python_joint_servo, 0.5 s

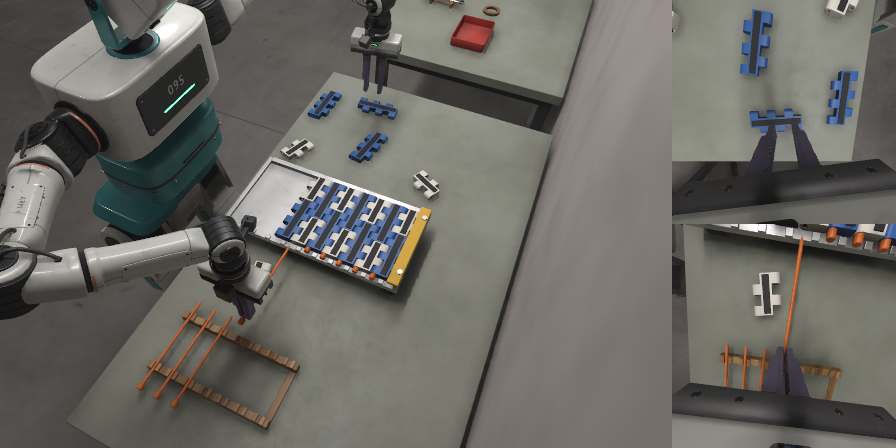R joints 109 53 -116 111 -83 76 -37, 428 -255 916, 0 0 -100, 100 2 0, 5. L joints 106 88 -106 101 -89 89 -67, 377 499 932, 0 -1 -100, -99 -17 0, 29. Torso joints 367. Base. Camera 796 -577 1827, -27 53 -80, 90 45 0
right.servo_j([1.895, 0.931, -2.032, 1.934, -1.457, 1.321, -0.645])
right.gripper.move(0.005)
left.servo_j([1.843, 1.533, -1.855, 1.767, -1.555, 1.558, -1.170])
left.gripper.move(0.029)
torso.move(0.367)
base.move(0.000, 0.000, 0.000)

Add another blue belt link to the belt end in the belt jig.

right.gripper.move(0.000)
left.servo_j([1.786, 1.527, -1.877, 1.672, -1.571, 1.478, -1.339])
